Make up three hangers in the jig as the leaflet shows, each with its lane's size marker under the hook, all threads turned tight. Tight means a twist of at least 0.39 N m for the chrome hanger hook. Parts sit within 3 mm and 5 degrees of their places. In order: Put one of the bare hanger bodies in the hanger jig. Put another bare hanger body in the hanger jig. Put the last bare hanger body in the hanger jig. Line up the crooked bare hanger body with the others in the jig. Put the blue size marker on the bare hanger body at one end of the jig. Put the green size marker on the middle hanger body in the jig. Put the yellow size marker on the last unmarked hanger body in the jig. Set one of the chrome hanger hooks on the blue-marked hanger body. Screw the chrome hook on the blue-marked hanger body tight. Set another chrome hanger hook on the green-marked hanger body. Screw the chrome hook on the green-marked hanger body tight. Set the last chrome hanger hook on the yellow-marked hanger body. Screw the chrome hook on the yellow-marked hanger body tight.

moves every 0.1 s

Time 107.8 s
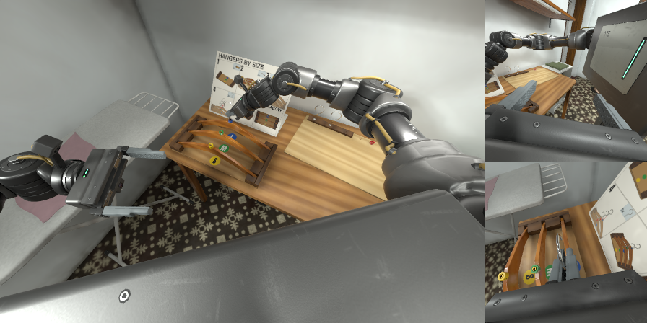C557 R483621389437570534547499588003e585572344 L457576288599512503502506400110e349585236

hold
R500501500499500500511
hold
hold
hold
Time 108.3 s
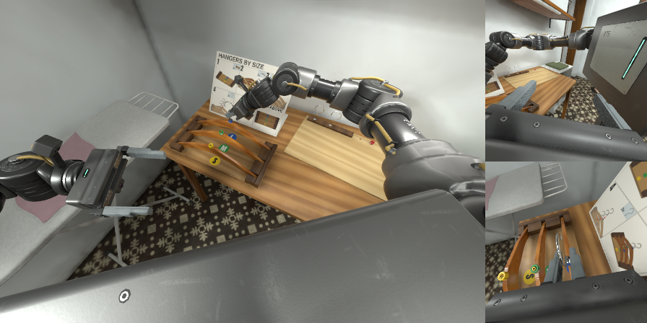C557 R484622389437571533547500588014e585572344 L457576288599512503502506400110e349584236

R500499500500500499500
R500498499499500497500
R500497499497500494500
R500495500494500489500
R501493500492500486500
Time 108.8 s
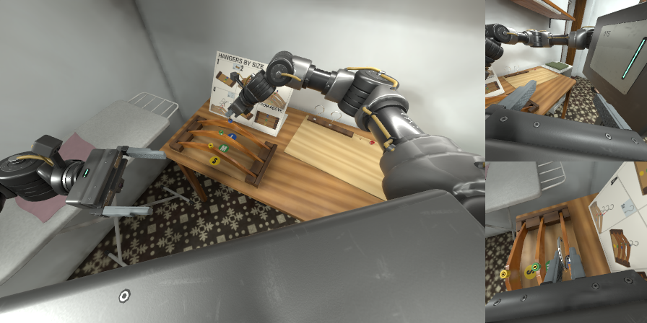C557 R483620389446579529547500588014e580567346 L457576288599512503502506400110e348585236

R501492499491500484500
R501492499491500483500
R502491499491500483500
R502491498491500483500e451460501 Le500500500
R502491498491500482500e446456496
